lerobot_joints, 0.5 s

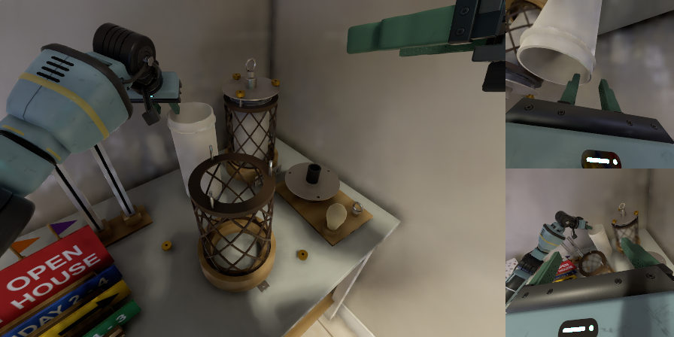R joints 47 142 2 142 -15 -1 -8, 408 -208 1289, 81 50 -30, 46 -86 -21, 110. L joints 107 2 -56 44 -134 74 23, 769 71 1067, 59 -11 -80, 19 98 1, 36. Torso joints 436. Base. Head -12 41. Camera 180 -18 1355, 74 -16 -66, -21 -98 0
{"right_j1.pos": 47.2, "right_j2.pos": 141.9, "right_j3.pos": 1.9, "right_j4.pos": 142.2, "right_j5.pos": -14.9, "right_j6.pos": -0.8, "right_j7.pos": -7.8, "right_grip.pos": 100, "left_j1.pos": 107.4, "left_j2.pos": 2.3, "left_j3.pos": -56.0, "left_j4.pos": 43.6, "left_j5.pos": -134.3, "left_j6.pos": 74.2, "left_j7.pos": 23.2, "left_grip.pos": 33, "t1.pos": 436.1, "forward.pos": 0.0, "left.pos": 0.0, "turn_left.pos": 0.0, "pan.pos": -12.4, "tilt.pos": 41.1}

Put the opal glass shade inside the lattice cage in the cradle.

{"right_j1.pos": 47.2, "right_j2.pos": 141.9, "right_j3.pos": 1.9, "right_j4.pos": 142.2, "right_j5.pos": -14.9, "right_j6.pos": -0.8, "right_j7.pos": -7.8, "right_grip.pos": 100, "left_j1.pos": 106.1, "left_j2.pos": 3.0, "left_j3.pos": -56.4, "left_j4.pos": 44.9, "left_j5.pos": -134.7, "left_j6.pos": 73.5, "left_j7.pos": 23.8, "left_grip.pos": 33, "t1.pos": 436.1, "forward.pos": 0.0, "left.pos": -0.1, "turn_left.pos": 0.0, "pan.pos": -12.4, "tilt.pos": 41.1}
